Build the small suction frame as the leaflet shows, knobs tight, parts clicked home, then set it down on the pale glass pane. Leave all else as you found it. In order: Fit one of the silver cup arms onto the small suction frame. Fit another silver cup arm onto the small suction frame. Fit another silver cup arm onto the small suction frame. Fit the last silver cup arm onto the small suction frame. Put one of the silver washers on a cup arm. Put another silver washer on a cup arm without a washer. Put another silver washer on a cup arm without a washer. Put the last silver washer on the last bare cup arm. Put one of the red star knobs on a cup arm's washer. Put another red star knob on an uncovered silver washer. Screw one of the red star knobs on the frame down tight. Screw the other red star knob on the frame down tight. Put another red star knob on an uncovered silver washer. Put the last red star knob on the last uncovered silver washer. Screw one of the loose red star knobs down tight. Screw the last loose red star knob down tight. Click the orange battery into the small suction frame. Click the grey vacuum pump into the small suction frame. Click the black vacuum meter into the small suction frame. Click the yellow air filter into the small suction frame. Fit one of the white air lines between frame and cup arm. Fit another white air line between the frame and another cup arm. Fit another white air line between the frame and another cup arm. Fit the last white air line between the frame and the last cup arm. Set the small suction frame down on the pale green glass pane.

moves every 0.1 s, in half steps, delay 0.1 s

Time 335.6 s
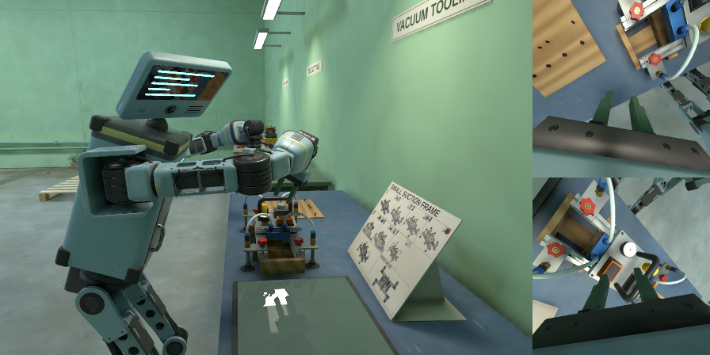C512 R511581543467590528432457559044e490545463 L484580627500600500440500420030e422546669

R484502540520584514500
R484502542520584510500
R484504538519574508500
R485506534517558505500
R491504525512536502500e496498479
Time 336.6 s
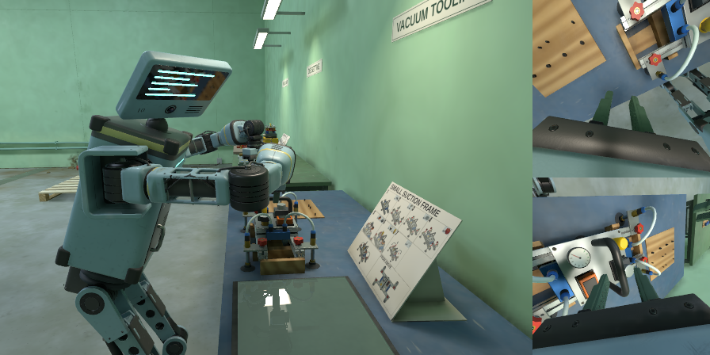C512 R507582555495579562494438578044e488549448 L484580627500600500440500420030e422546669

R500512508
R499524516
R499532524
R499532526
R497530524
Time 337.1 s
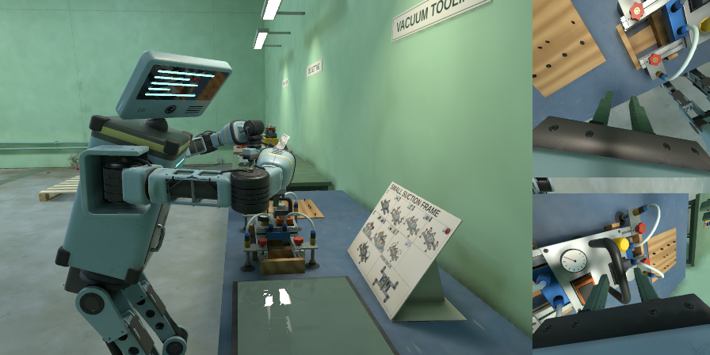C512 R507588559495579562494438578044e489552452 L484580627500600500440500420030e422546669

R498524520498500500500
R500516512
R498510508
hold
hold
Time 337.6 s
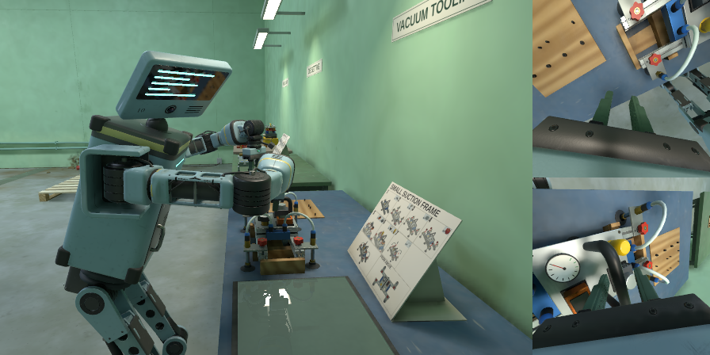C512 R506592563495579561493439579044e489554455 L484580627500600500440500420030e422546669

R500500500500500500460
R500500500500500500460
R500500500500500500464
hold
hold
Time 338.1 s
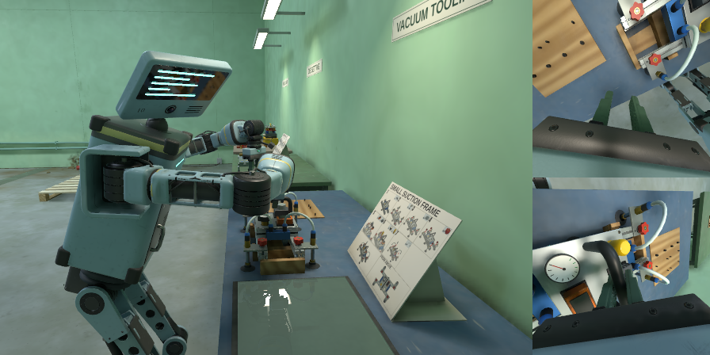C512 R506592563495579561493439579016e489554455 L484580627500600500440500420030e422546669

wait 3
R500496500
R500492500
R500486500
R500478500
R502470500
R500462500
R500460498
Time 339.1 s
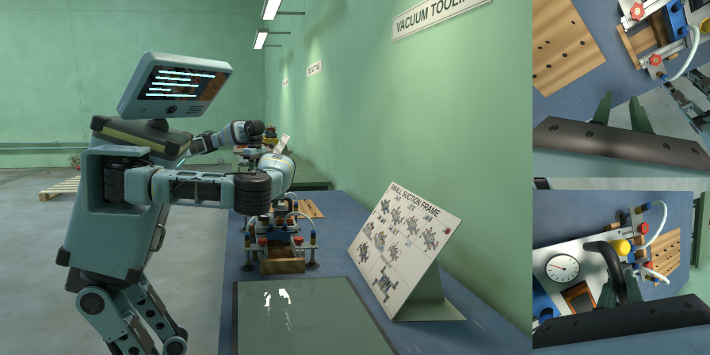C512 R506591563494579561494439579016e490553456 L484580627500600500440500420030e422546669

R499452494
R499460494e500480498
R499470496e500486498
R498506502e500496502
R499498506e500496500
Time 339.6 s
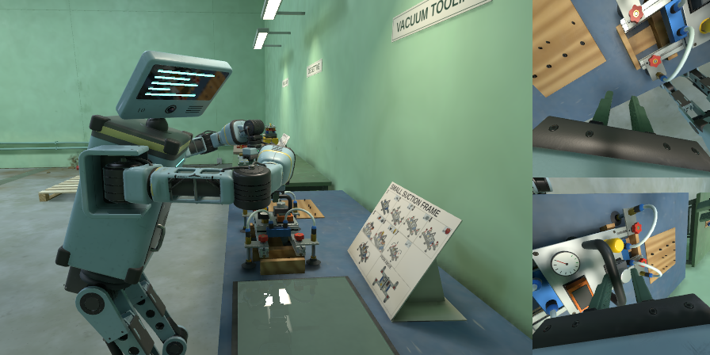C512 R506584562495579561493439579049e490550455 L484580627500600500440500420030e422546668

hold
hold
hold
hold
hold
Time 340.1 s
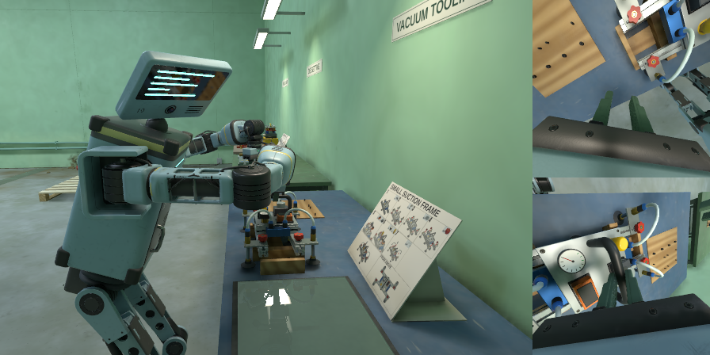C512 R507585560495580560493440580016e490549454 L484580626500600501440500420030e422546668

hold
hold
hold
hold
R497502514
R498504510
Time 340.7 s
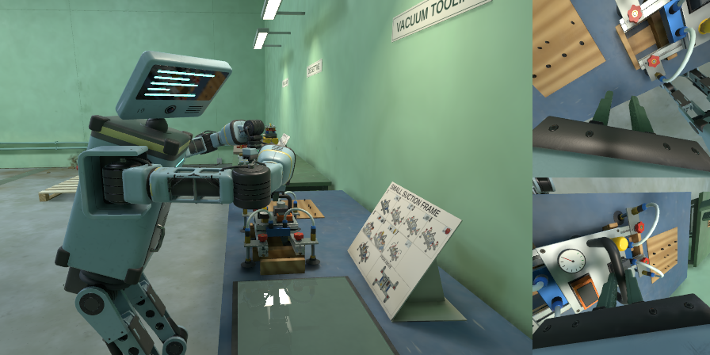C512 R507585560495580560493440580016e490549454 L484580626500600500440500420030e422546669

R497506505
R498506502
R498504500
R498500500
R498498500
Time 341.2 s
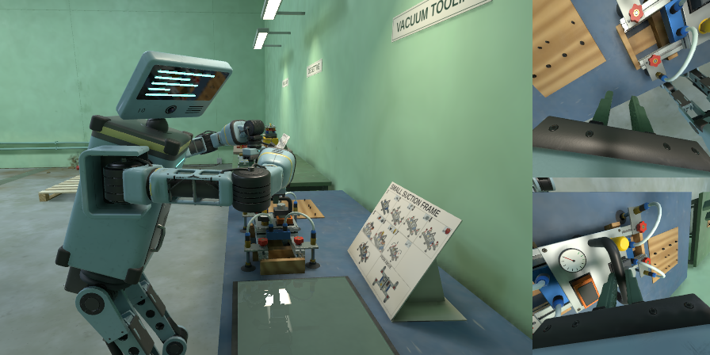C512 R507587559495580560493440579016e489551452 L484580627500600500440500420030e422546669

R498500500502500500528
R498500498
hold
R498508498500500502500
hold
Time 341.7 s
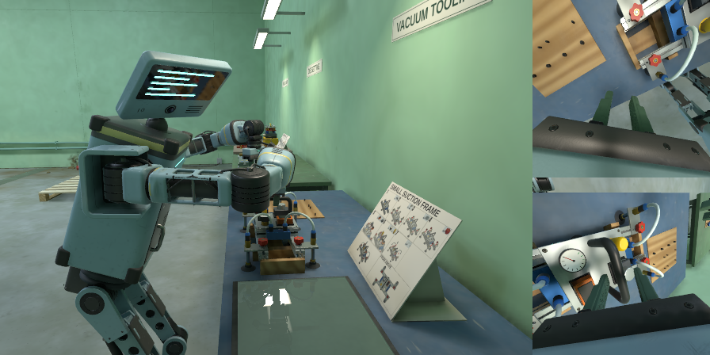C512 R507586559495579561493439579044e489551452 L483580627500600500440500420030e422546669

hold
hold
hold
R498510508500498500500
R497520516
R496524518500498500500
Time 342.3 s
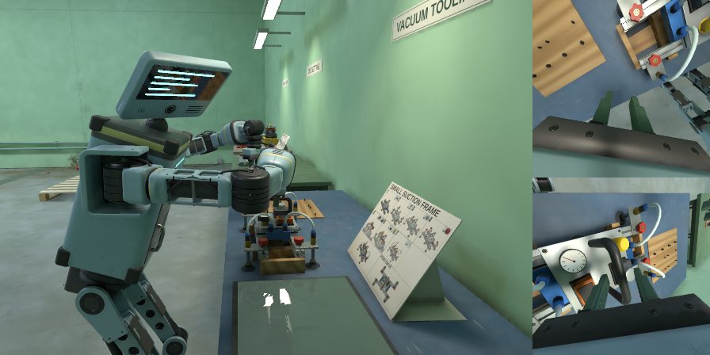C512 R507588560494579561493439579044e489553453 L484580627500600500440500420030e422546669

R497520516
R498514512
R498508508
hold
R500502500
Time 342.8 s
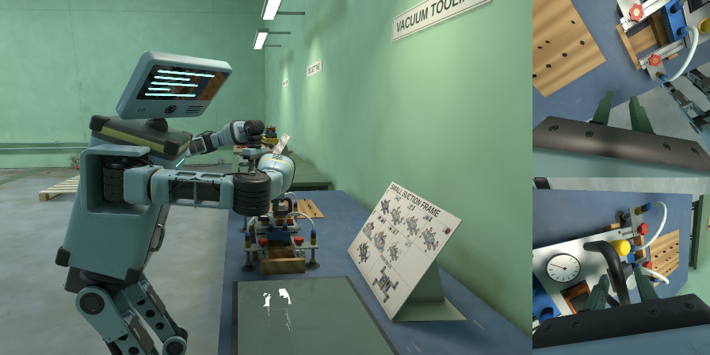C512 R506592563494579561492439579044e489554456 L484580627500600500440500420030e422546669

R500500500500500500460
R500500500500500500460
R500500500500500500466
hold
hold
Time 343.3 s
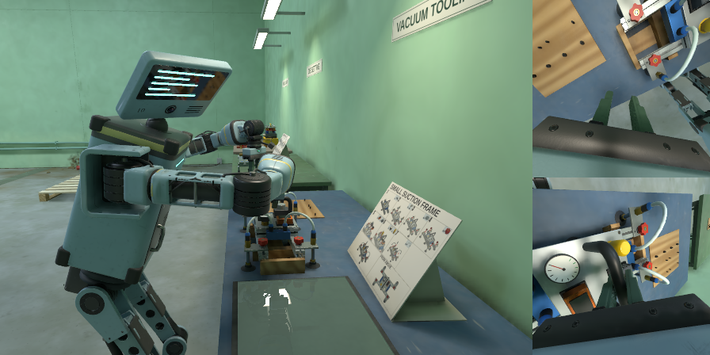C512 R506592563494579561493439579016e489555456 L484580627500600500440500420030e422546669

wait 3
R500496500
R500492500
R500486500
R500478500
R500470500
R500462500
R500458498e500474498
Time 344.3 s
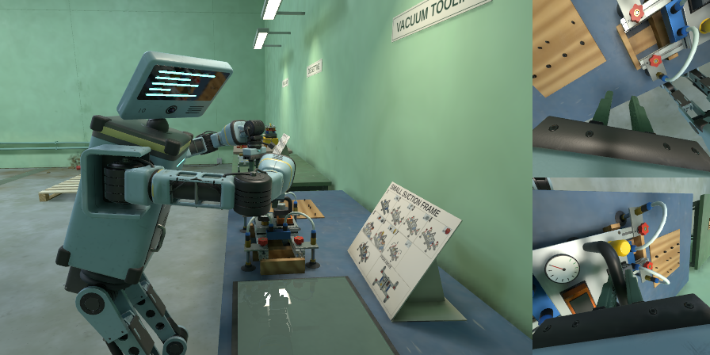C512 R506591563493579561493439579016e490554456 L484580627500600500440500420030e422546669

R499452494e500476498
R501458494e500482498
R499470496e500486498
Re500492500
Re500492500
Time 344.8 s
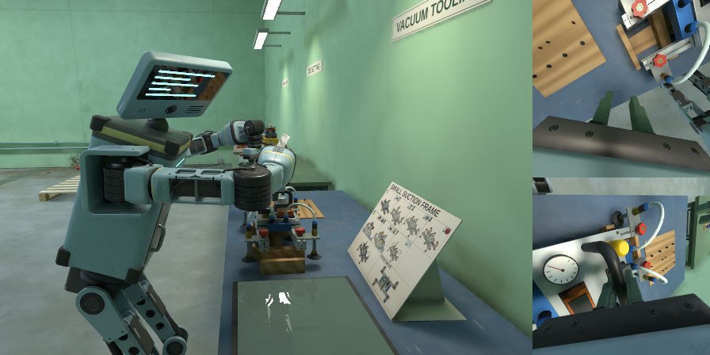C512 R506585563494579561493439579016e490551456 L484580627500600500440500420030e422546669

hold
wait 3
R499484496
R497482495
Re500492500
Re500492500
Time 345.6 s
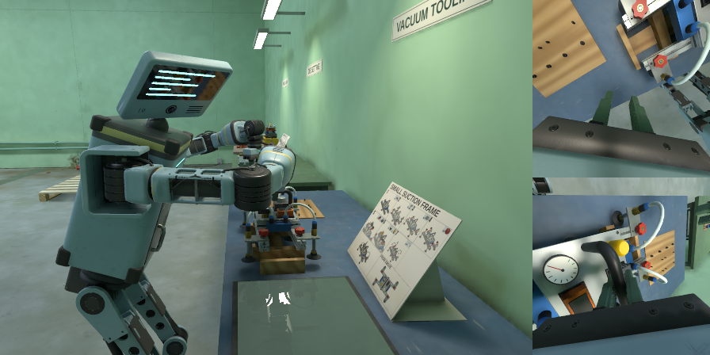C512 R506585563494579561493439579016e490551456 L484580627500600500440500420030e422546669

Re500492500
Re500492500
R498484498e500492500
Re500492500
R498480498e502490500
R499470496e500484498
R499458496e500480500
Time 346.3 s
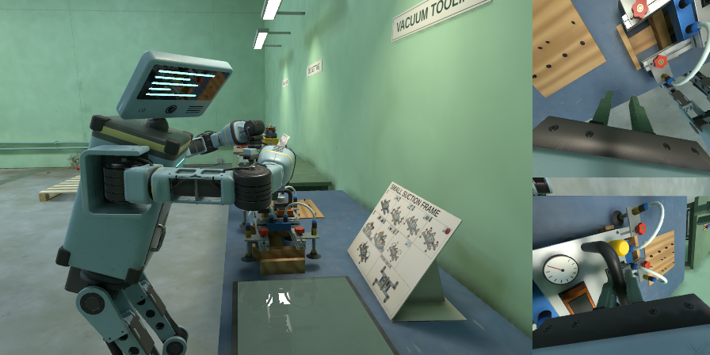C512 R506584563493579561493439579016e490550456 L484580627499600500440500420030e422546669

R499446496e500472502
R500440492e500470498
R502434482e498466489
R504438460e496472471
R507454434e490482447
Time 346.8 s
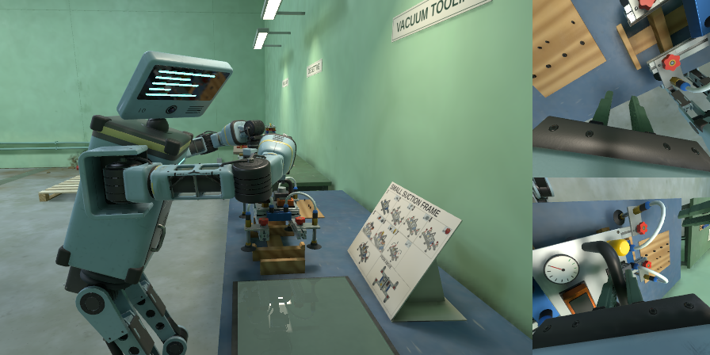C512 R506572559493579561492438578016e489544453 L484580627500600500440500420030e422546669

R511474413e485494430
R513478403e479500418
R513484394e474504417
R511484394e469504418
R513482394e465502422
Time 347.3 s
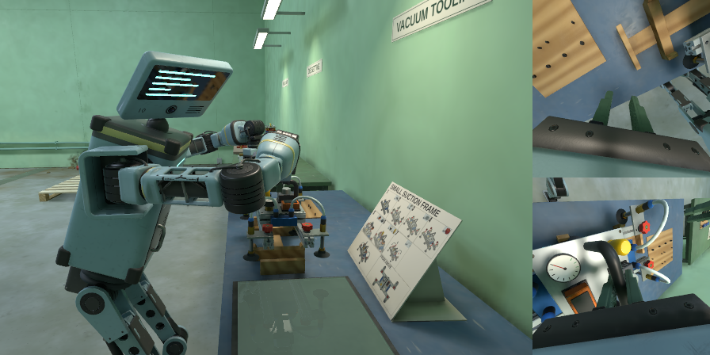C512 R510570534494579561492438578016e483546432 L484580627500600500440500420030e422545669

R513486394e463504427
R512484396e461502431
R512486396e458500435
R512486396e457500440
R512484396e454500444
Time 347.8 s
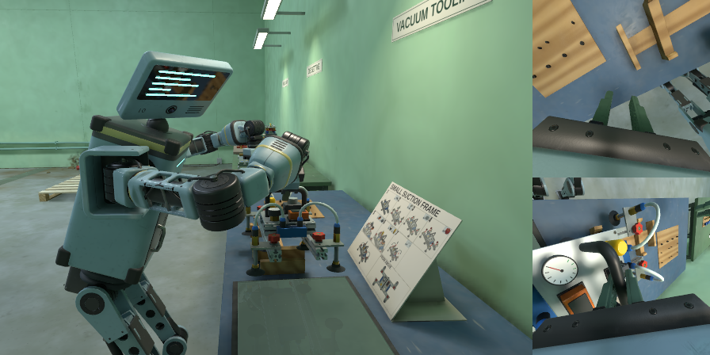C512 R514570506494579561492438578016e473549413 L484580627500600500440500420030e422546669

R513484394e457498451
R513486394e458496455
R512486396e461498462
R512482396e462496466
R512484396e465494471
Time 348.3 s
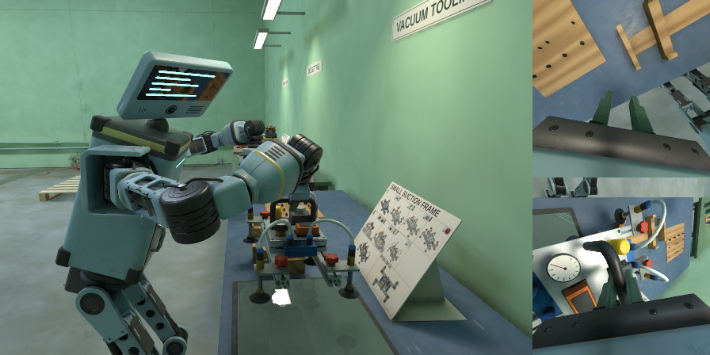C512 R518570478494579561492438578016e461549401 L484580627500600500440500420030e422546669

R513486394e465496473
R512486396e470494478
R512486398e475492483
R511490404e482496488
R511500413e489500494
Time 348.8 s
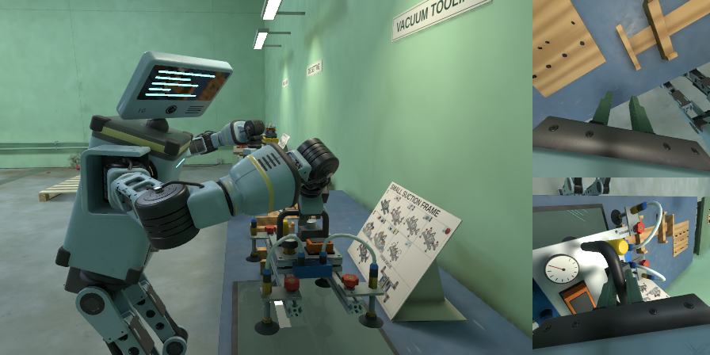C512 R522571450494579561492438578016e454549396 L484580627500600500440500420030e422546669

R509514424e491504494
R506520440e493502495
R503524454e495506497
R503516466e496506499
R501512476e498504500
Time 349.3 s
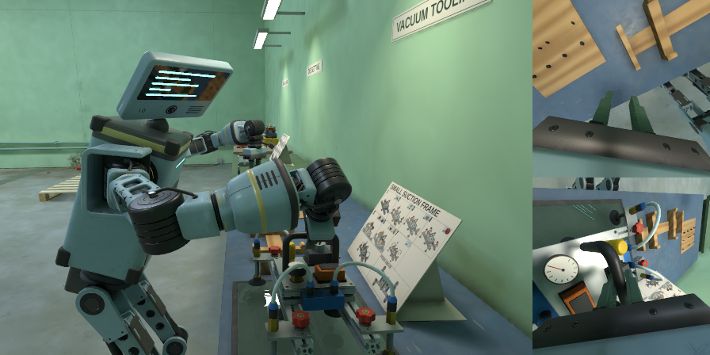C512 R524580434494579561492438578016e452551394 L484580626500600500440500420030e422546669

R500508482e500502500
R498498487
hold
hold
hold
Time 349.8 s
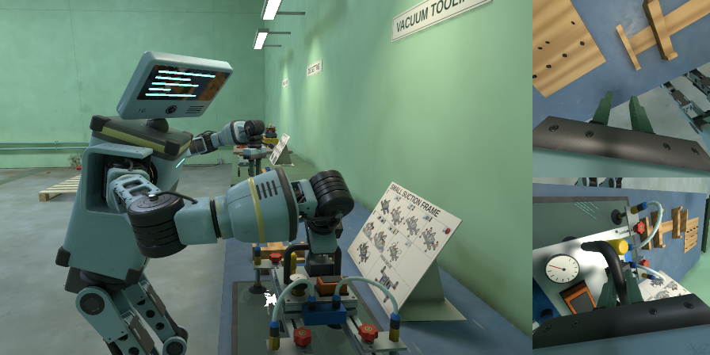C512 R524583431494579561493438578016e452552394 L484580626500600500440500420030e422546669

hold
hold
R498486502
hold
hold
hold
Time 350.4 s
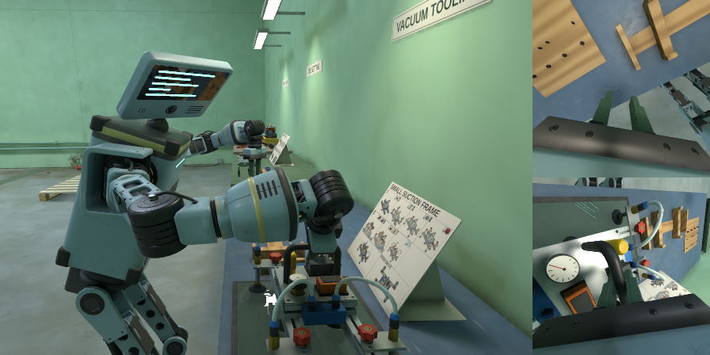C512 R524583432494579561492439579016e452552394 L484580627500600500440500420030e422546669

hold
R498490500
R498498500
R496504497
R496502497
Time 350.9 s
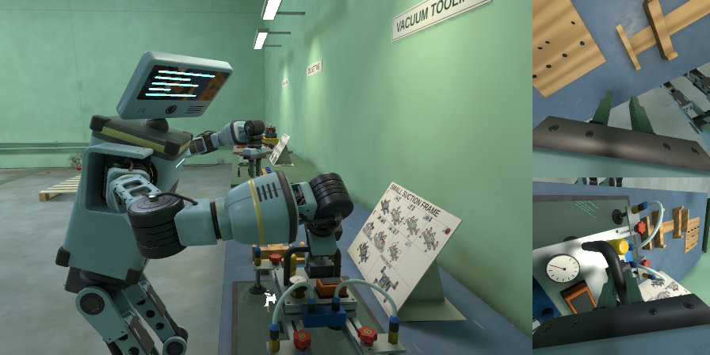C512 R524586432494579561492439578016e451553394 L484580627500600500440500420030e422546669

R496500499
R498500500
R498498500
R498498498
R498502498
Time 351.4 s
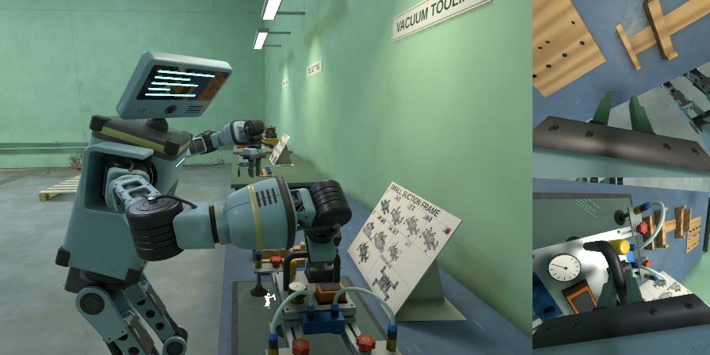C512 R524588432494579561492438578016e451553394 L484580627500600500440500420030e422546669

R498504498
R498506498
hold
R498508498
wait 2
R501488496
hold
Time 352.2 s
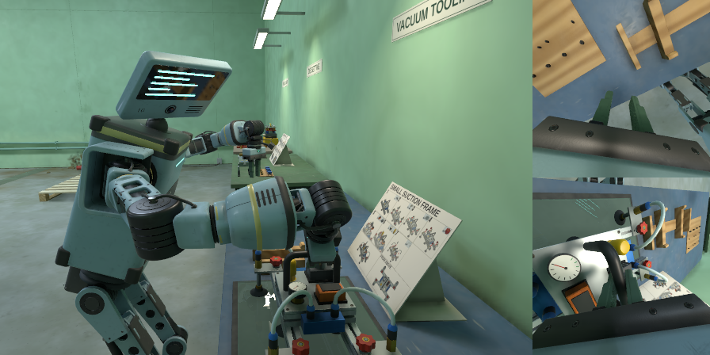C512 R524588432494579561492439578016e451554394 L484580627500600500440500420030e422546669

hold
hold
R498486498
hold
hold
